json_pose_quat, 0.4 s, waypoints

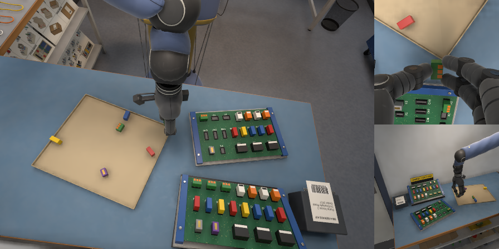R 713 -92 114, -2 -1 -100, -100 -3 2, 12, tips 0 -17 175, 15 17 178, -15 17 177. Camera 986 -111 657, -42 13 -90, 12 99 9
{"arm": {"position": [0.713, -0.092, 0.114], "rotation": [0.011, 0.719, -0.695, -0.003], "gripper": 0.012, "thumb": [0.000, -0.017, 0.175], "index": [0.015, 0.017, 0.178], "middle": [-0.015, 0.017, 0.177]}}

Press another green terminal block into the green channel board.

{"arm": {"position": [0.683, 0.046, 0.097], "rotation": [0.009, 0.701, -0.713, -0.009], "gripper": 0.000, "thumb": [0.000, 0.001, 0.167], "index": [0.015, 0.001, 0.171], "middle": [-0.015, 0.003, 0.172]}}
